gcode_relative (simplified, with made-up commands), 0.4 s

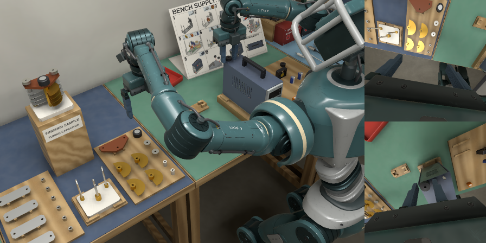R 489 24 192, 1 0 -100, -16 -99 0, 36. L 344 446 273, 0 0 -100, 0 -100 0, 110. Base. Camera -458 839 1001, 63 -40 -67, -57 -82 -4

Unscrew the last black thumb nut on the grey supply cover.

T1 G91 G1 X0.0 Y-0.1 Z0.0 A0.4 B0.0 C-26.4 S35.8
